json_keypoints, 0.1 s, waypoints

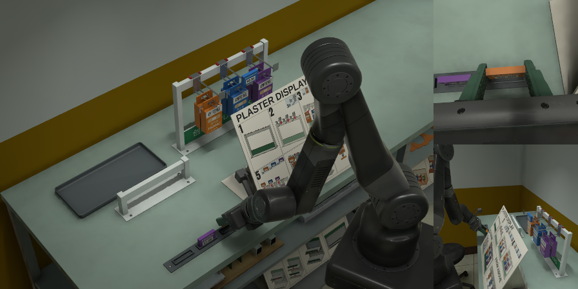R 428 146 49, 63 -24 -74, -36 -93 0, 49. Base. Camera -143 1178 1363, 37 -64 -67, -87 -49 -2
{"arm": {"points": [352.3, 174.6, 137.6, 440.4, 178.3, 49.1, 415.7, 113.5, 48.9]}, "base": [0.0, 0.0, 0.000]}

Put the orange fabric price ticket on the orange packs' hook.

{"arm": {"points": [360.9, 155.5, 233.3, 447.5, 154.0, 144.9, 425.7, 97.7, 145.1]}, "base": [0.1, 0.1, 0.000]}
